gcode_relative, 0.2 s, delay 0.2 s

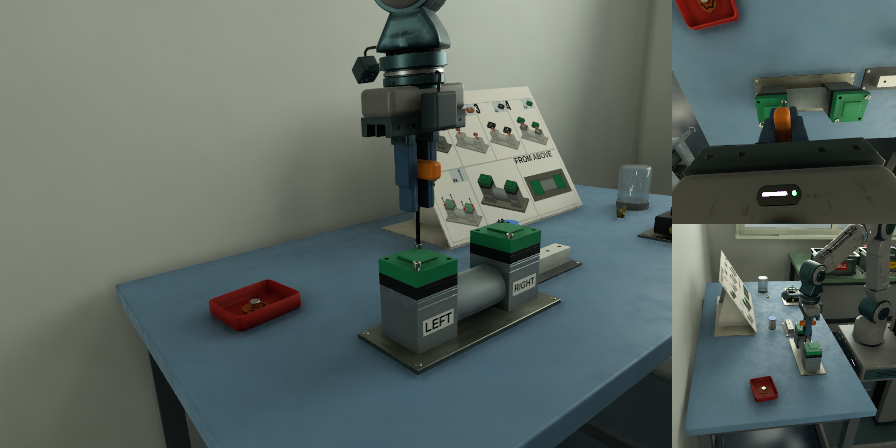R 429 212 158, 0 -1 -100, 6 -100 1, 15. Base. Camera 44 563 275, 82 -51 -26, -55 -83 -6

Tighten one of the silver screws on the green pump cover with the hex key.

G91 G1 X-0.6 Y-0.1 Z0.0 A0.1 B-0.5 C-24.1 S0.0
